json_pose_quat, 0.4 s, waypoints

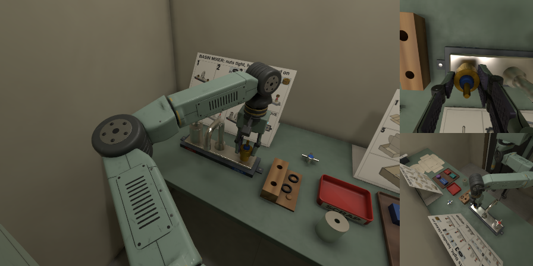R 700 145 80, 0 0 -100, -5 100 0, 39. Base. Head 31 40. Camera 229 44 523, 66 40 -64, 52 -86 0
{"arm": {"position": [0.700, 0.145, 0.080], "rotation": [0.001, 0.026, -1.000, -0.001], "gripper": 0.039}, "base": [0.000, 0.000, 0.000], "head": [0.544, 0.691]}

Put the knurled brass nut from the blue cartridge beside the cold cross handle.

{"arm": {"position": [0.699, 0.146, 0.080], "rotation": [0.001, 0.452, -0.892, 0.000], "gripper": 0.025}}
